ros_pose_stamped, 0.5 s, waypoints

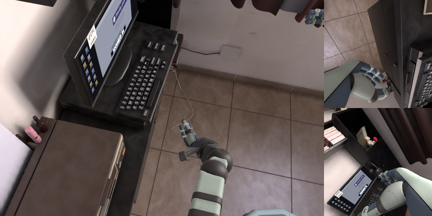R 530 -105 420, 41 91 -10, 89 -42 -19, 81, tips 13 -10 103, 18 89 104, 3 90 105, -11 90 102. L 609 183 65, 98 -17 -3, 3 0 100, 22, tips 13 -22 105, 18 -57 106, 3 -56 105, -10 -57 102. Camera 339 478 880, 39 -29 -88, -54 -84 4
right_pose: {position: {x: 0.5300, y: -0.1051, z: 0.4196}, orientation: {x: -0.658, y: -0.343, z: -0.526, w: 0.416}}
right_gripper: {position: 0.0806}
right_thumb: {thumb_x: 0.0125, thumb_y: -0.0103, thumb_z: 0.1033}
right_index: {index_x: 0.0178, index_y: 0.0890, index_z: 0.1043}
right_middle: {middle_x: 0.0033, middle_y: 0.0896, middle_z: 0.1053}
right_ring: {ring_x: -0.0106, ring_y: 0.0899, ring_z: 0.1022}
left_pose: {position: {x: 0.6094, y: 0.1828, z: 0.0653}, orientation: {x: 0.549, y: 0.465, z: 0.444, w: 0.534}}
left_gripper: {position: 0.0220}
left_thumb: {thumb_x: 0.0126, thumb_y: -0.0222, thumb_z: 0.1047}
left_index: {index_x: 0.0180, index_y: -0.0571, index_z: 0.1058}
left_middle: {middle_x: 0.0033, middle_y: -0.0565, middle_z: 0.1054}
left_ring: {ring_x: -0.0105, ring_y: -0.0570, ring_z: 0.1024}

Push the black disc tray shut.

finished: true
